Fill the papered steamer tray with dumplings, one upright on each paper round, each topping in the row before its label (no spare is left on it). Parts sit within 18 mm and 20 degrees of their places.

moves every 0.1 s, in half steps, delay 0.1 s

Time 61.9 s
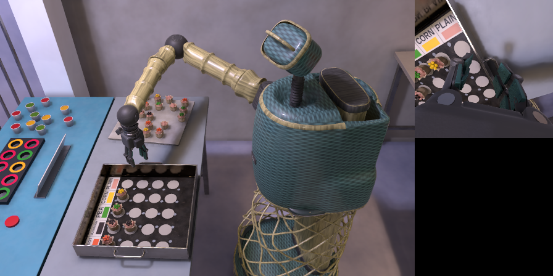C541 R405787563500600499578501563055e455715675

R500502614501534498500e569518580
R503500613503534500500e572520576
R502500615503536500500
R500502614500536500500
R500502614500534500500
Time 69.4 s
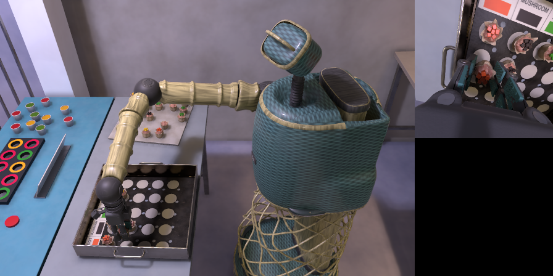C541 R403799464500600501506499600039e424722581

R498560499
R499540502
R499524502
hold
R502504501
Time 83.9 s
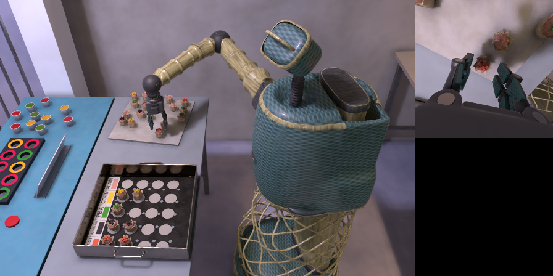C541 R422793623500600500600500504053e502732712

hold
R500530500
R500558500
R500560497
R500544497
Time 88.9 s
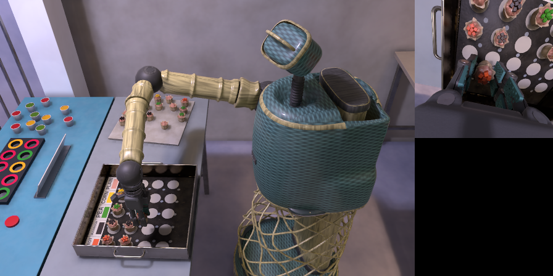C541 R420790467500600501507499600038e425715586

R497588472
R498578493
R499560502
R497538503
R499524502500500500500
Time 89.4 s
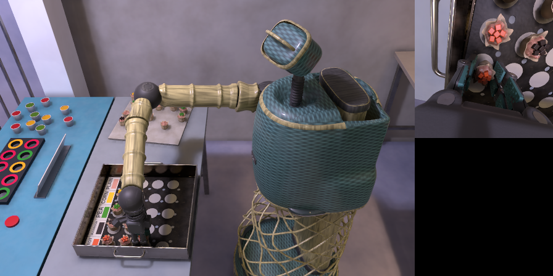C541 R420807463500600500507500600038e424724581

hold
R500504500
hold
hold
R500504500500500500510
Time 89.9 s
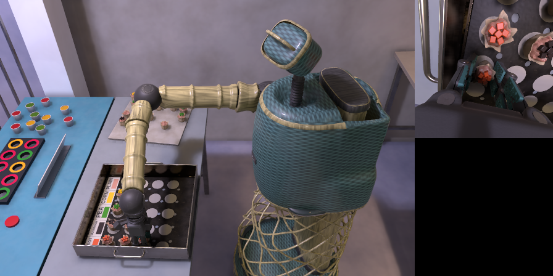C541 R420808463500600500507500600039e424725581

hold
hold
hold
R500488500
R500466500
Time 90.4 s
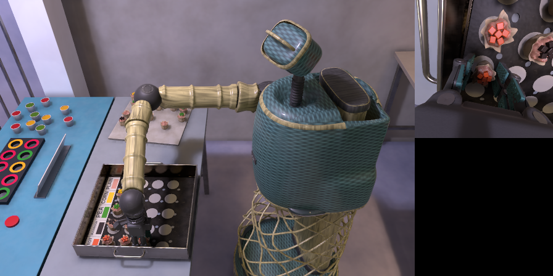C541 R420806463500600500507500600049e424725581

R501440506
R501420514
R503422538
R503442572
R503468601500502500506
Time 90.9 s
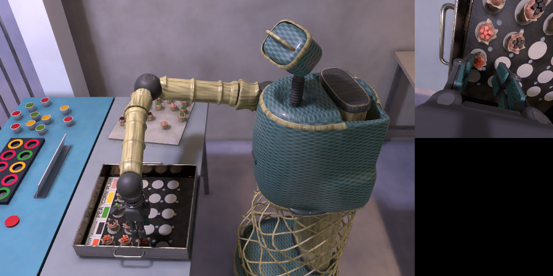C541 R420789474500600500507500600049e425714590

R503488611500506500500e506494610
R503498613501508498500e510498611
R503504613501508498500e516498611
R505502615501508498500e521496610
R505504615501510498500e525500608
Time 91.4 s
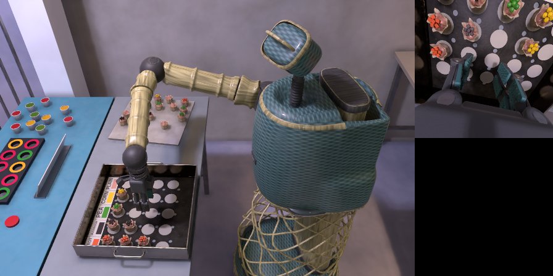C541 R421787504500600499514501599055e429713620

R503504613501512498500e530504609
R503504613501514498500
R505502615501514498500
R505502615503514500500
R503504613503516500500
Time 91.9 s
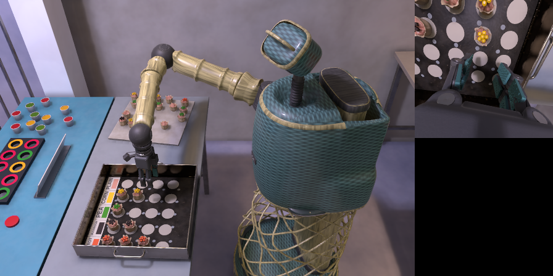C541 R423787535500600500527500596055e439713650

R503504613501516498500e558514606
R503502613501516498500e562518602
R503502613501516498500e567518598
R504502612503516500500e571520596
R504504612503516500500e575518589
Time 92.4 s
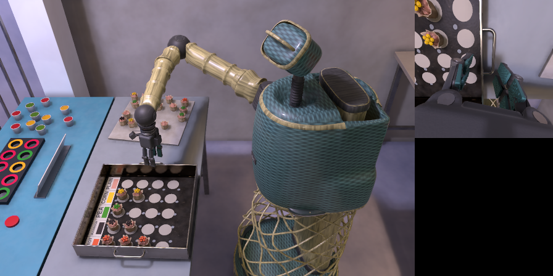C541 R423787562500600500539500592055e456718677

R504502612500514500500e581520587
R502502612500514500500e585524582
R503502613503514500500e584524574
R504502612503512500500e588528572
R504502609500512500500e591532566
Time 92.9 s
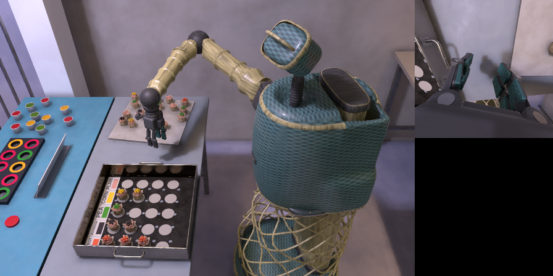C541 R425787592500600500551500586055e480725699

R504502612501512498500e592536562
R502502612503510500500
R502502612503508500500
R503504611502506501500
R504512609502504501500
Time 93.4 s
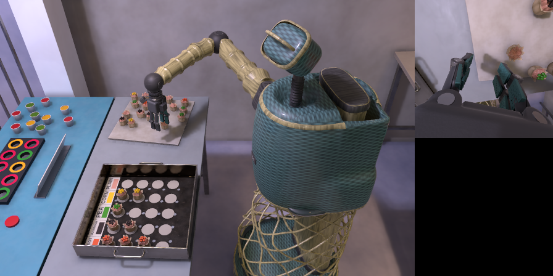C541 R426788626500600499558501581055e505734714

R504522593
R503530567503502500500
R501526537
R500514513
hold
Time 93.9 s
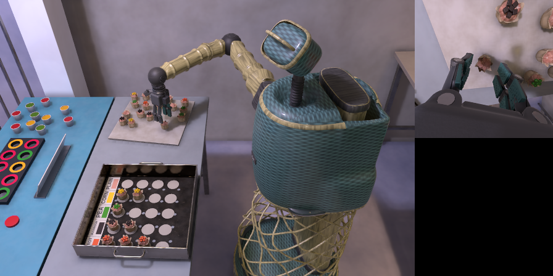C541 R426793639500600500559500581055e516740718

R501500498
R500500497
R500516497
R500544497
R501558498
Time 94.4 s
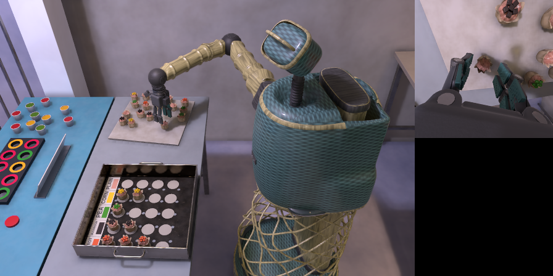C541 R426799638500600500559500581055e516740718

R501552498
R501538498
R500522497
R500510497
hold
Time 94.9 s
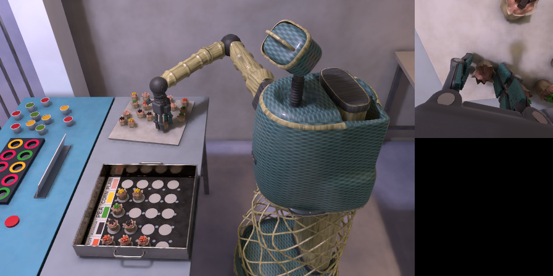C541 R426806638500600500559500581055e516741718

hold
R500502500500500500487
hold
hold
R501500498
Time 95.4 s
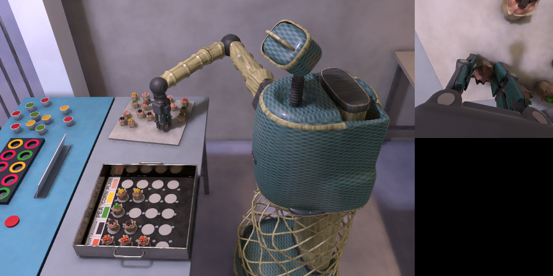C541 R426806638500600500559500581042e516741718

R501500498500500500497
hold
hold
hold
R501502498500500500497
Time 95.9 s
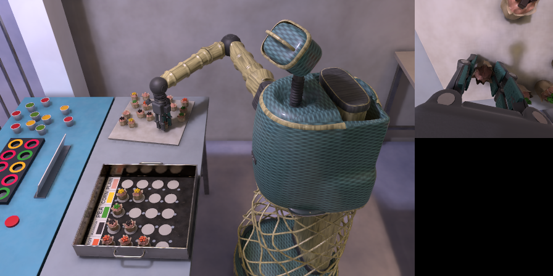C541 R426806638500600500559500581039e516741718

hold
hold
hold
hold
hold
R500476500
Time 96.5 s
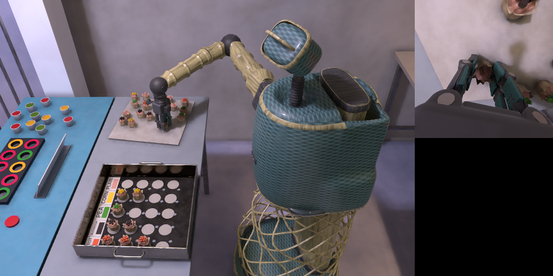C541 R426806638500600500559500581036e516741718

R500450497
R496426486
R491418470500498500500
R478430441500496500500
R467450414500492500500
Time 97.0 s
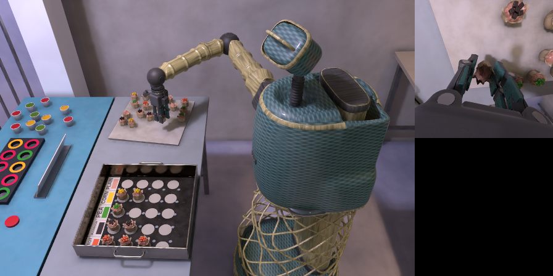C541 R423787629500600500557500582036e510736716

R462472397501486498500e399458456
R463488393501482498500
R462498392500478500500
R459498389499474502500
R459500389499472502500
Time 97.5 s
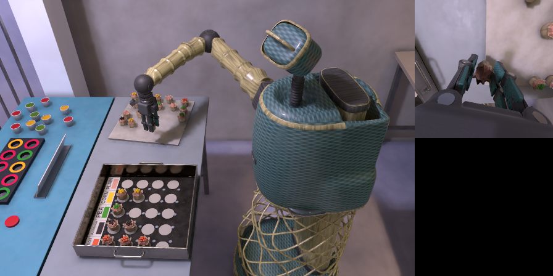C541 R413784604500600501542499591036e483725701

R460502390499472502500e407474427
R462502392500472500500e411480425
R460502390497474500500
R460502390497476500500
R460500390499478502500
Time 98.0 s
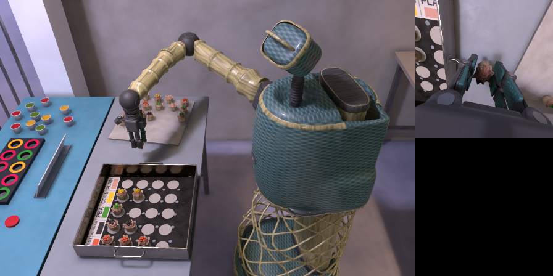C541 R403784575501600500519500598036e459718680

R459500392500480503500
R461506393499484502500e434492410
R464528401e440508415
R467552414499496502500e446520420
R477576443
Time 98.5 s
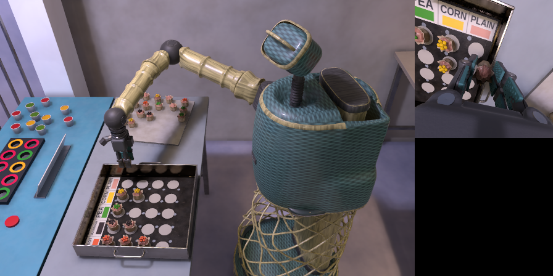C541 R393789548501600500507500600036e441718656

R487588471
R496580492
R497560500
R499540502
R500524500
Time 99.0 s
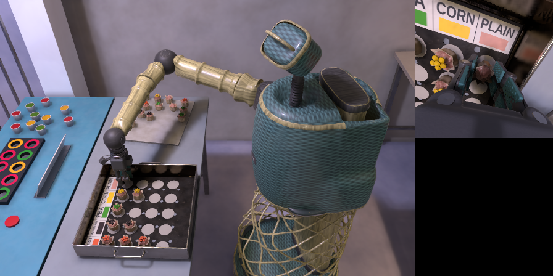C541 R391808544500600500507500600036e437725651

hold
hold
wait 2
R500502500
R500502503
hold
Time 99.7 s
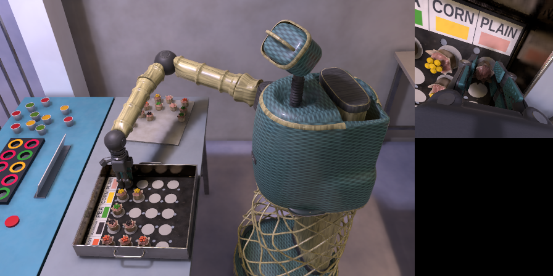C541 R391808544500600500507500600036e437725652

hold
hold
R501502498500500500512
hold
hold
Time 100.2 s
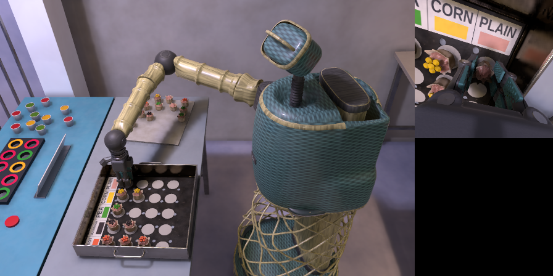C541 R391808544500600500507500600049e438725652

hold
R500498500
R500482500
R500462500
R502438501
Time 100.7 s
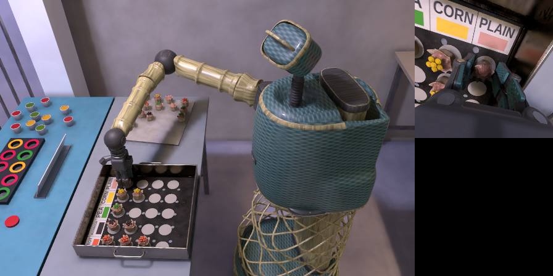C541 R391804544500600500507500600048e438723652

R505426507500502500500e511472512
R517430530501510498500
R530446555501522498506
R539466573500532500500
R542486581500536500500
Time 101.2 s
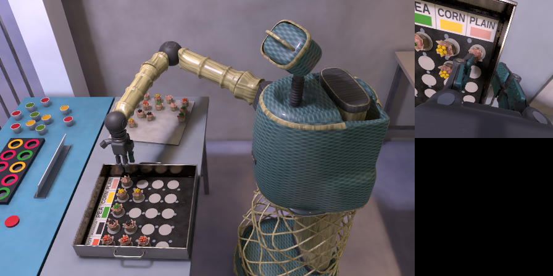C541 R398788557499600500525500597054e446717663

R543498584501538498500
R544502585500540497500
R546502583500540497500e562516576
R546502583501538498500
R544502582501538498500
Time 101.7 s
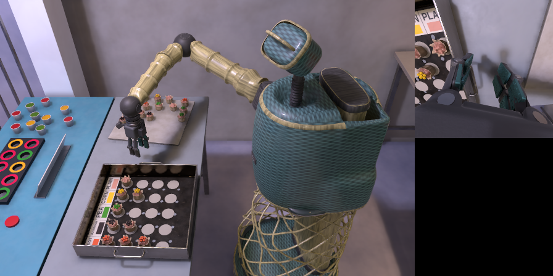C541 R408787577500600500555500584054e462719684

R544502582500540500500
R543502584500540500500
R543502584501538498500
R544502582501538498500
R544502582501540498500
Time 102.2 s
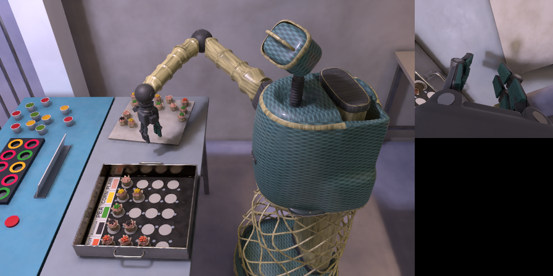C541 R420787599500600500581501559054e483724702

R544502582501540498500
R544502582501538498500
R543502584501538498500
R543502584500538500500
R544502582500540500500
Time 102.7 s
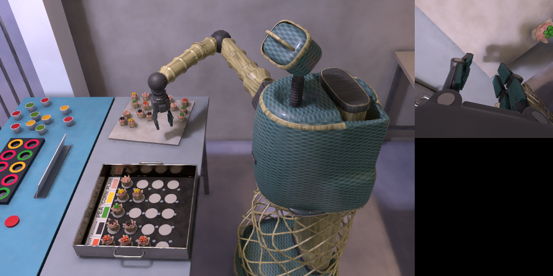C541 R433787624499600499597501522054e508735715

R544502582501540498500
R543502584501538498500
R543504584501538498500
R542512581501540498500e594544517
R541520577501538498500e591536512
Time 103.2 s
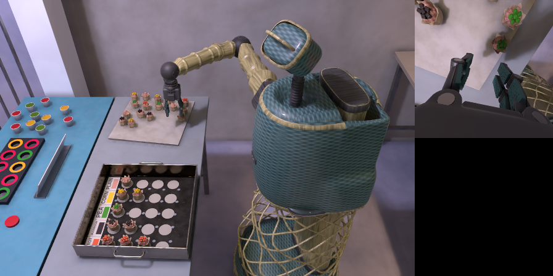C541 R445789646500600499599500486054e534748722

R532526559501526498500e572528507
R519526536503514500500e546524504
R507518516503506500500e516510500
hold
R500502500500500500500
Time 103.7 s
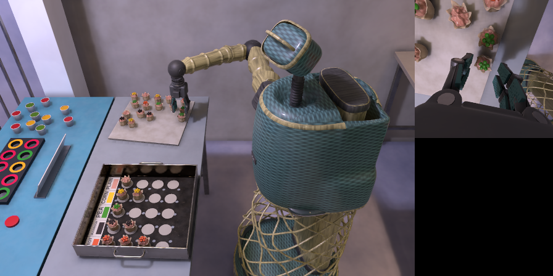C541 R448793654500600500597500476054e545753722

hold
R500506497
R500530497
R501554498
R503556500
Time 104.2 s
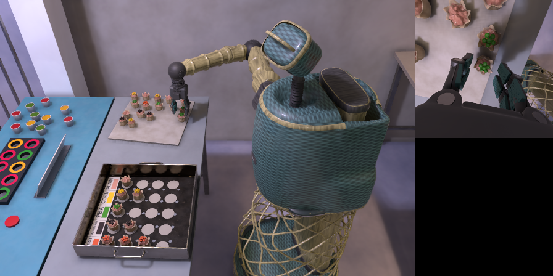C541 R448801654500600500597500476054e546753722

R501544498
R500528497
R500516497
hold
R500502500
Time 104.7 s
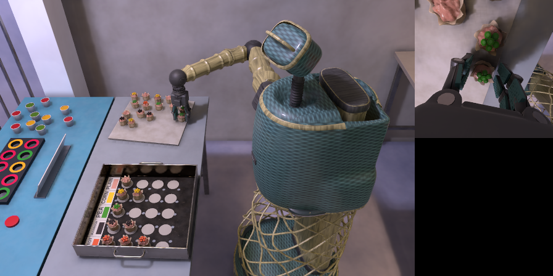C541 R448806653500600500597500476054e547753722

R500500500500500500491
hold
hold
hold
R501502498500500500497
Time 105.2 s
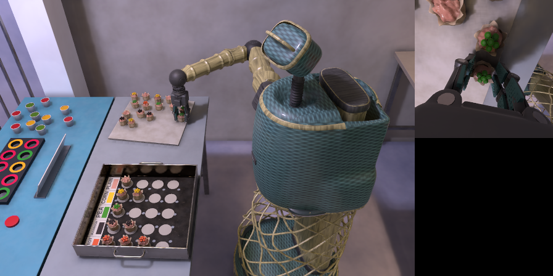C541 R448806654500600500597500476045e547753722

hold
R500502500500500500496
hold
hold
hold
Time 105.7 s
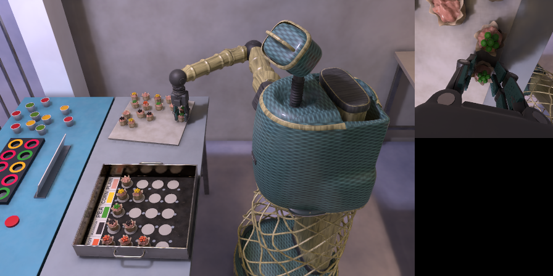C541 R448806654500600500597500476040e547753722

R501480498
R500454497
R497430487500496500500
R494418472500490500500
R486428445500480500500
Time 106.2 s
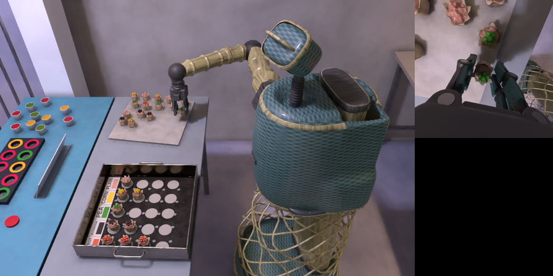C541 R448792651500600500598500479040e543752722

R477448417501470498500
R471470399501464498500
R471486394500464500500
R472498395500464500500
R472502392500462500500
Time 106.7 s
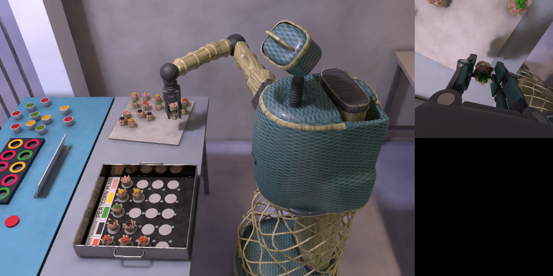C541 R440784623500600501599500513040e516739718

R469502389500462500500
R467502391497464500500
R471502394497464500500
R471502394499464502500e396458438
R470502391499464502500e395464430
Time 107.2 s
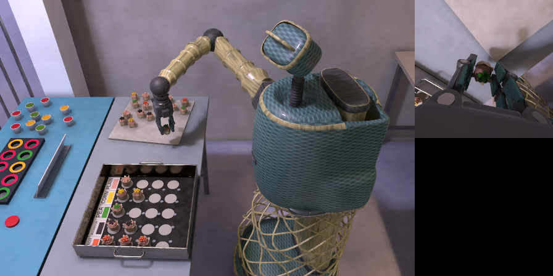C541 R432784598500600501590499543040e487724704

R469504389497462500500
R469504392499462502500
R471502394499464502500
R470502391500464500500
R469502392500464500500e417484409
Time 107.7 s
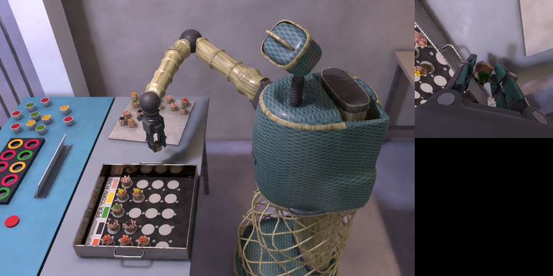C541 R423784566500600501568499573040e461715682

R469502392499464502500
R469502392497462500500
R469502392497462500500
R469502392499464502500
R469502395499464502500e446498405
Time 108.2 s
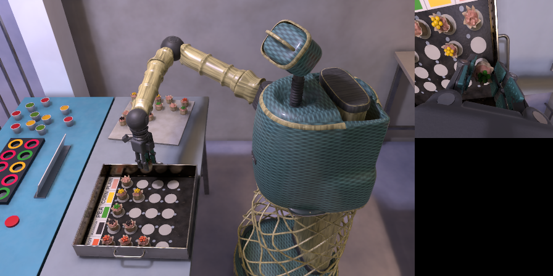C541 R416784540501600501543499590040e443712656

R468504394499464502500e450502403
R468508394499464502500e454506401
R469514395499464502500e459510402
R473532400499470502500e463520406
R474554412499478502500
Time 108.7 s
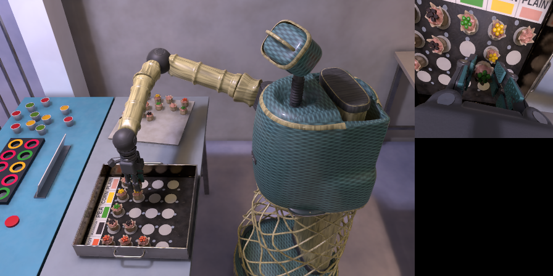C541 R408788510501600501510499599040e430714629

R480574440499488502500
R487584469
R495576491
R497558500
R499540502
